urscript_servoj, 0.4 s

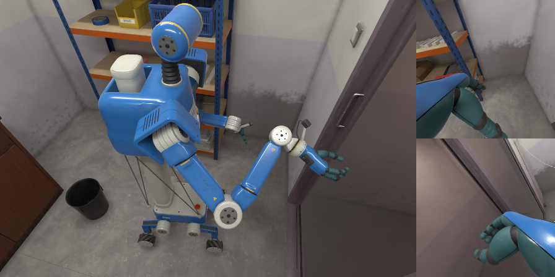R joints 36 36 -22 119 -14 -95 145, 663 -246 1121, 97 16 -20, 12 -98 -18, 25, tips 15 27 125, 21 67 125, 4 67 125. L joints -9 13 -31 124 -31 -114 133, 379 215 759, 43 -3 -90, 25 -96 15, 96, tips 15 12 123, 21 -106 124, 4 -106 125. Torso joints 600. Base. Camera 259 -734 1733, -7 68 -73, 100 9 -1
servoj([0.6297, 0.6205, -0.3799, 2.0712, -0.2501, -1.6557, 2.5295]) # right
rq_move(188) # right
set_thumb([0.015, 0.027, 0.125]) # right
set_index([0.021, 0.067, 0.125]) # right
set_middle([0.004, 0.067, 0.125]) # right
servoj([-0.1523, 0.2315, -0.5462, 2.1685, -0.5418, -1.9895, 2.3174]) # left
rq_move(0) # left
set_thumb([0.015, 0.012, 0.123]) # left
set_index([0.021, -0.106, 0.124]) # left
set_middle([0.004, -0.106, 0.125]) # left
set_torso([0.600])
set_base([0.000, 0.000, 0.0000])

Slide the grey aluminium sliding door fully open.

servoj([0.6402, 0.6060, -0.4008, 2.0598, -0.2548, -1.6553, 2.5348]) # right
set_index([0.021, 0.066, 0.126]) # right
set_middle([0.004, 0.066, 0.125]) # right
servoj([-0.1526, 0.2315, -0.5458, 2.1697, -0.5417, -1.9901, 2.3168]) # left
